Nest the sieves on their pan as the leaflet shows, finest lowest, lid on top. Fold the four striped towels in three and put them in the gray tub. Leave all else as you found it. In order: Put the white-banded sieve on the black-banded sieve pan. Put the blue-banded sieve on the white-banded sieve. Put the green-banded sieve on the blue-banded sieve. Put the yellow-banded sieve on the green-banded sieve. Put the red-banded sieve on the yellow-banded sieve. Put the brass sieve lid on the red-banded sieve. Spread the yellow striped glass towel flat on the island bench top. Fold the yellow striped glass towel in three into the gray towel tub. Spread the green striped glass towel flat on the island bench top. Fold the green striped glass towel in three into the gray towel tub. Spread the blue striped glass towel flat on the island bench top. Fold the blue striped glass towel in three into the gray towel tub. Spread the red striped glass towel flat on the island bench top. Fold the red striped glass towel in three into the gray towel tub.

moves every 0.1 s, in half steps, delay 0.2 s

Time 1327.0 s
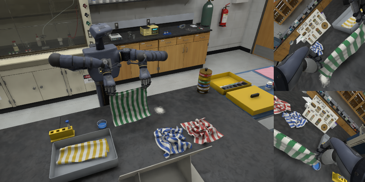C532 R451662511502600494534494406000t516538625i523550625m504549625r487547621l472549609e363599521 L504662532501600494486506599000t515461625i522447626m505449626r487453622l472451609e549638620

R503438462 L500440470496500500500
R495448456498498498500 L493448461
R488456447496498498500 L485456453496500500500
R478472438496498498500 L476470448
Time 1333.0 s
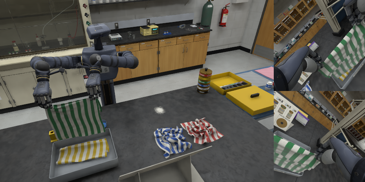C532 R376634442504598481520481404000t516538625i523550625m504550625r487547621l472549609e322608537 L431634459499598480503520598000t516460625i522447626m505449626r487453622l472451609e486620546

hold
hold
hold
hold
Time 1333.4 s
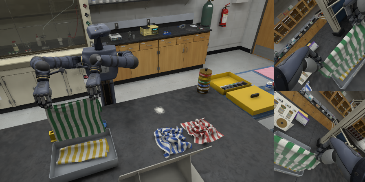C532 R376634442504598481520481404000t516538625i523550625m504550625r487547621l472549609e322608537 L431635459499598480503520598000t516460625i522447626m505449626r487453622l472451609e486620546

hold
hold
hold
hold
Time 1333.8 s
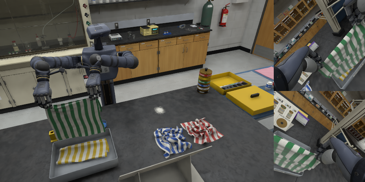C532 R376634442504598481520481404000t516538625i523550625m504550625r487547621l472549609e322608537 L431635459499598480503520598000t516460625i522447626m505449626r487453622l472451609e486620546

hold
hold
hold
hold
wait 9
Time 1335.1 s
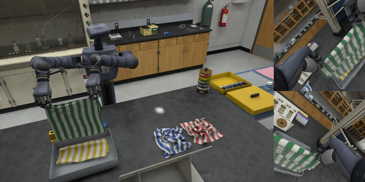C532 R376634442504598481520481404000t516538625i523550625m504550625r487547621l472549609e322608537 L431635459499598480503520598000t516460625i522447626m505449626r487453622l472451609e486620546

hold
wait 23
R500506500 L500506500
R502514498 L502514500
R502526496 L502528498
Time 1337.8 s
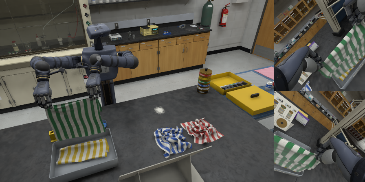C532 R376634442504598481520481404000t516538625i523550625m504550625r487547621l472549609e322608537 L431635459499598480503520598000t516460625i522447626m505449626r487453622l472451609e486620546

R504536494 L502538498
R505542492 L504546496
R505544492498498500500 L504546496
R505544492 L504546494498500500500
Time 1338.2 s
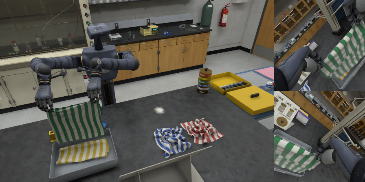C532 R377641441504598481520481404000t516538625i523550625m504550625r487547621l472549609e322611537 L431641459499598480503520598000t516460625i522447626m505449626r487453622l472451609e488623546

R503544490496500500500 L503544492496500500500
R505542486494500500500 L505542486494500500500
R507538480492500497500 L509538481492500501500
R510532473490500497500 L512532473490500501500e504516498
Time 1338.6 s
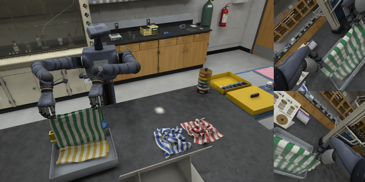C532 R378651438504598479521478405000t516538625i523550625m504550625r487547621l472549609e321615535 L432652457500598478504522598000t516460625i522447626m505449626r487453622l472451609e490629546

R512526467488500497500 L512526467488500501500
R513522465488500497500 L513522465488500501500
R511524465488500497500 L513524465488500499500
R510524467488500497500 L513526465488500499500
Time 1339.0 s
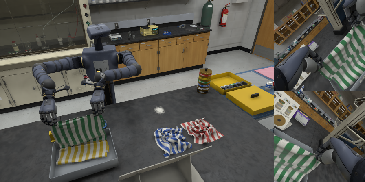C532 R380657431506596472521471407000t516538625i523550625m504550625r487547621l472548609e323619533 L434658450499596471503529596000t516460625i522447626m505449626r487453622l472451609e491634546

R510526467488500499500 L513526465488500501500
R510532471488500499500 L512530469488500501500
R510536475488500497500 L512534473488500501500
R510536475488500497500 L510536475488500501500
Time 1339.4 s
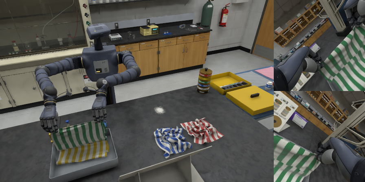C532 R383663424508593464521463409000t516539625i523550625m504550625r487547621l472549609e328624530 L437664442499593463503537593000t516460625i522447626m505449626r487453622l472451609e489638545

R508536475488502497500 L508536477488500501500
R508536475488502497500 L508536477488500499500
R508536475488500497500 L510536475488500499500
R508538475488500497500 L510538475488500501500e488520499
